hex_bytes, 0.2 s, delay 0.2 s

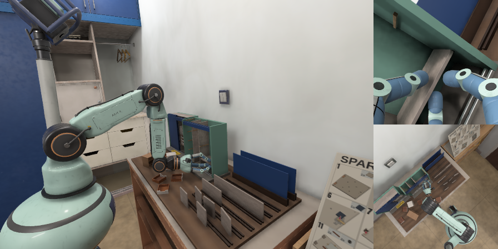R 82 399 831, 99 13 8, -12 99 -9, 21, tips 0 -18 147, 16 10 146, -16 9 147. Base. Camera 476, -2 21 98, 100 8 0

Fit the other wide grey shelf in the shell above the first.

8838207077E4831829D77800800800800800800800800800800800800
